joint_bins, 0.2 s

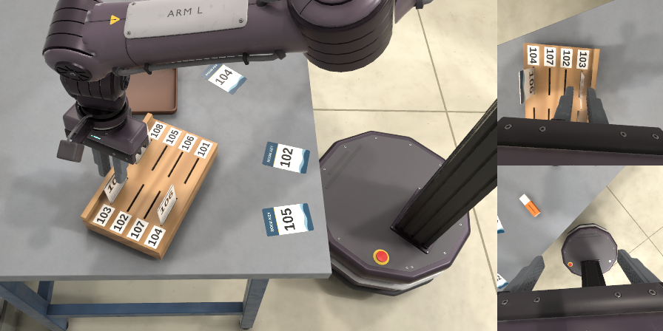R joints 8 -6 -43 104 2 -113 42, 371 55 210, 0 0 -100, 0 -100 0, 110. L joints 25 67 -31 49 -70 -22 -16, 373 665 110, -5 16 -99, 96 28 0, 19. Torso joints 887. Camera 4 845 798, 27 -42 -87, -78 -63 6

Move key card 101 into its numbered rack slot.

128 128 128 128 128 128 128 255 130 121 124 117 136 128 121 45 128
